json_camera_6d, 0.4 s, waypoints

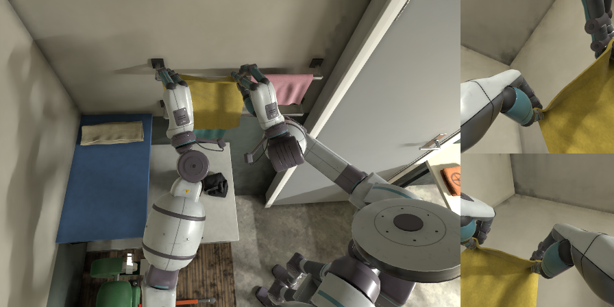R 25 -215 763, -50 -71 50, 3 -59 -81, 0, tips 20 46 154, 33 60 154, 6 63 155. L -168 -207 741, -41 -74 53, -3 59 81, 0, tips 20 -44 154, 27 -63 155, 6 -61 154. Base. Camera 2227, 8 -48 -87
{"right": {"position": [0.025, -0.215, 0.763], "rotation": [-0.864, 0.393, -0.315, 0.027, -0.588, -0.808], "gripper": 0.000, "thumb": [0.020, 0.046, 0.154], "index": [0.033, 0.060, 0.154], "middle": [0.006, 0.063, 0.155]}, "left": {"position": [-0.168, -0.207, 0.741], "rotation": [0.910, -0.320, 0.264, -0.025, 0.592, 0.805], "gripper": 0.000, "thumb": [0.020, -0.044, 0.154], "index": [0.027, -0.063, 0.155], "middle": [0.006, -0.061, 0.154]}, "base": [0.000, 0.000, 0.000]}

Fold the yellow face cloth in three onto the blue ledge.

{"right": {"position": [0.023, -0.214, 0.764], "rotation": [-0.864, 0.393, -0.315, 0.027, -0.588, -0.808], "gripper": 0.000, "thumb": [0.025, 0.076, 0.141], "index": [0.028, 0.044, 0.147], "middle": [0.006, 0.052, 0.150]}, "left": {"position": [-0.170, -0.207, 0.741], "rotation": [0.911, -0.316, 0.265, -0.027, 0.596, 0.802], "gripper": 0.000, "thumb": [0.025, -0.074, 0.143], "index": [0.029, -0.043, 0.146], "middle": [0.007, -0.054, 0.150]}, "base": [-0.001, 0.000, 0.000]}
